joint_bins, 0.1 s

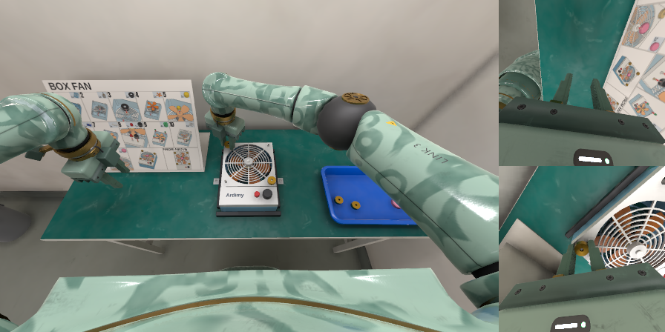R joints 85 -8 -92 51 108 -97 119, 541 64 86, 1 1 -100, -50 -87 -1, 24. L joints 53 72 -51 124 113 -112 -11, 389 342 141, 0 0 -100, 100 -7 0, 36. Torso joints 292. Base. Camera 153 -1 563, 53 -1 -85, -2 -100 0

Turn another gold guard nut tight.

128 128 128 128 128 128 128 90 128 128 128 128 128 128 128 83 128 128 128 128
